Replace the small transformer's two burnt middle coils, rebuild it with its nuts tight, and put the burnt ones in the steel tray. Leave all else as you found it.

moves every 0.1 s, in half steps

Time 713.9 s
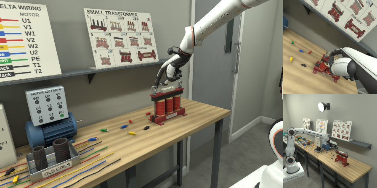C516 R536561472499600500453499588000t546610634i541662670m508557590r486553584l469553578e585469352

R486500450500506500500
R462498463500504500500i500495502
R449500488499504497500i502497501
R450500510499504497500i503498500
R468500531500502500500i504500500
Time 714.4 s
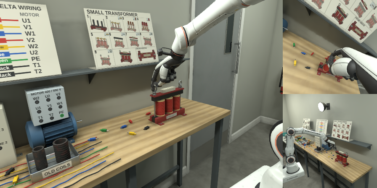C516 R527561469500600500458500591000t546610634i538651674m508557590r486553584l469553578e584469349

R493498542499502502500i504503499
R519498535499504502500
R540498519502506501500i501505498
R547498494502508501500i498504498
R542498471502508501500
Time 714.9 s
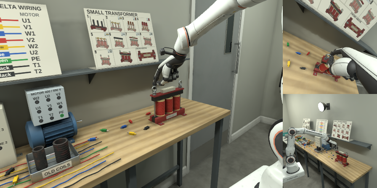C516 R533561473500600500462500592000t546610634i544661670m508557590r486553584l469553578e584469352

R517498453500506500500i496497501
R491498448500506500500
R465500462499506497500
R449500482499504497500i501495502
R450500510498504499500i503497501
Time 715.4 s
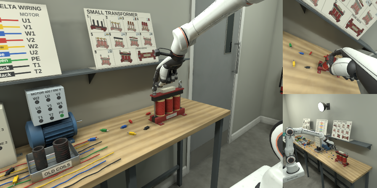C516 R527562465500600500468500595000t546610634i539653673m508557590r486553584l469553578e585468346

R462500529500504500500i504499501
R490500539500504500500
R516500538500504500500
R537498520501504503500i500505498
R547498500501506503500i498505498
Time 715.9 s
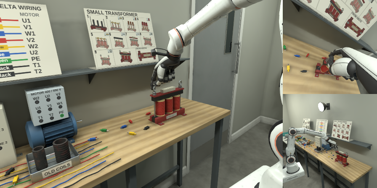C516 R527562473500600500471500596000t546610634i545657672m508557590r486553584l469553578e582470353

R542498473502508501500i497503499
R527498454500508500500i496499501
R497500450500506500500i497496502
R468500459501506498500i499495502
R450500480499506497500i501495502
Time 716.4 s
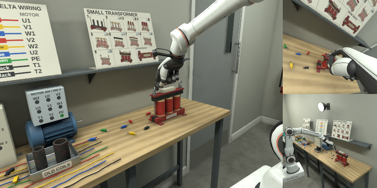C516 R528562464500600501478499598000t546610634i537657672m508557590r486553584l469553578e585468344

R449500505498504499500i502496501
R463502527498502499500i504498500
R486500540500502500500i503502499
R504500536i503505498
R515498524i503508497
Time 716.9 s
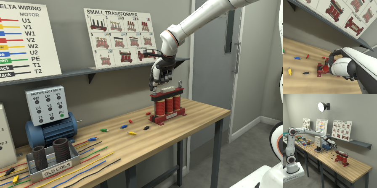C516 R522562471500600500481500598000t546610634i542652673m508557590r486553584l469553578e581470352

R523496513i500507498
R528496506i499505498
R527498497i498504499
R525500490i497501500
R520498486i496499501
